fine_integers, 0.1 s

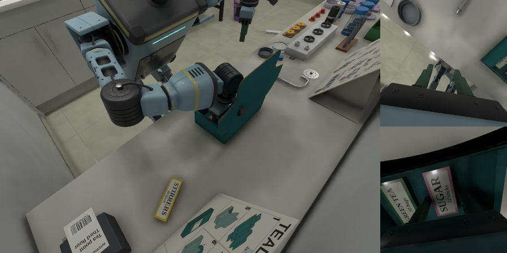R 522 -56 16, 0 -1 -100, 0 -100 1, 66. L 360 267 172, 0 1 -100, 43 -90 -1, 51. Base. Camera 773 -435 595, -45 38 -81, 70 71 -5
52206,-5573,1614,31320,27,-54,6620,35989,26683,17185,-30556,-6946,34,5058,0,0,0

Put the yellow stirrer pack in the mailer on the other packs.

52199,-5567,2370,31317,26,-61,6620,35972,26689,17187,-30557,-6944,41,5058,2,-10,-4
